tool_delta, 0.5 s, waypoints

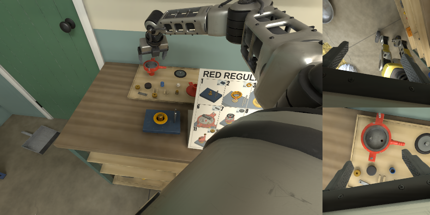R -43 395 628, -12 91 40, 96 0 27, 102. L -375 94 -65, 0 100 0, 76 0 65, 110. Base. Head -41 51. Camera 1341, 0 77 63, 100 0 0

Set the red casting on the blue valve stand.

R540505543509510482500 L500500500 B500500500
